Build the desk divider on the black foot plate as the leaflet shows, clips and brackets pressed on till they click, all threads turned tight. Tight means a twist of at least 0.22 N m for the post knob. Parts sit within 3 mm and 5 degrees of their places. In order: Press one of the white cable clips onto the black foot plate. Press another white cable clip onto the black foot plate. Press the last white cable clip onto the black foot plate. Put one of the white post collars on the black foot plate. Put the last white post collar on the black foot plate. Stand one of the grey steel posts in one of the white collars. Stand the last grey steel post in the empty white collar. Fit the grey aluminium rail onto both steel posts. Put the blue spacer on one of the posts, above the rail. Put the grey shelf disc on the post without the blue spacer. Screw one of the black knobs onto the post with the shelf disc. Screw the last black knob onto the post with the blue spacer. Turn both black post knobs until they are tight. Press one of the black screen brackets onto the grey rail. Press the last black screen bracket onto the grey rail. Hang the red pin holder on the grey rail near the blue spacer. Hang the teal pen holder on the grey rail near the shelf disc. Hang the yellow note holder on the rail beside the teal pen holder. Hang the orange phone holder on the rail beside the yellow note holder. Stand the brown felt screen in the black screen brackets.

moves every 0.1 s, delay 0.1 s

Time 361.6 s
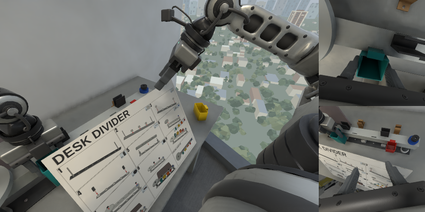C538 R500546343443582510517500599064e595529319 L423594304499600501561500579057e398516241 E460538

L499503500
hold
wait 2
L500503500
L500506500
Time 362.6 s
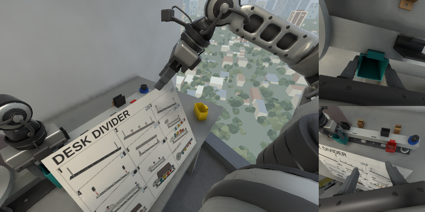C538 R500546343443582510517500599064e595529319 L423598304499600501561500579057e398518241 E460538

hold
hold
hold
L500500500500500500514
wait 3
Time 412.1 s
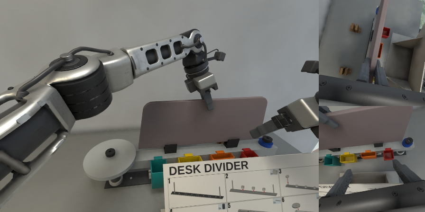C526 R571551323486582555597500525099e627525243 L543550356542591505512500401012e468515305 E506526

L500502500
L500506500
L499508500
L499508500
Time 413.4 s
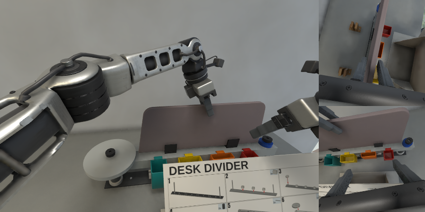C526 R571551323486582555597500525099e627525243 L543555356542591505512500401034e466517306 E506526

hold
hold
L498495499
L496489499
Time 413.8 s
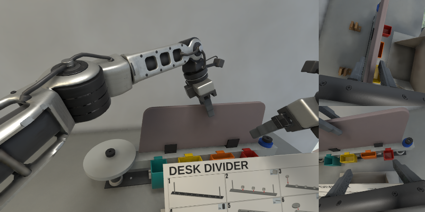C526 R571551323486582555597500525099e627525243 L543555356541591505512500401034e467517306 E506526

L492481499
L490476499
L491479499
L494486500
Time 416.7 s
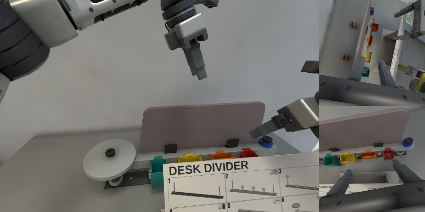C526 R571551323486582555597500525099e627525243 L526519339541591505512500401034e447498301 E506526

hold
hold
hold
hold
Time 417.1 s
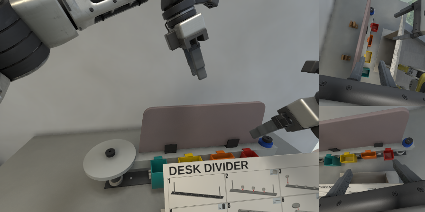C526 R571551323486582555597500525099e627525243 L526519339541591505512500401034e447498301 E506526

hold
hold
hold
hold
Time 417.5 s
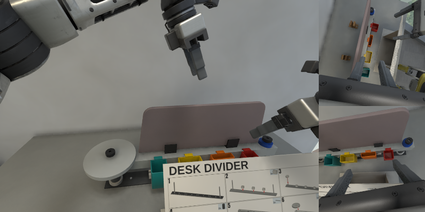C526 R571551323486582555597500525099e627525243 L526519339541591505512500401034e447498301 E506526

done
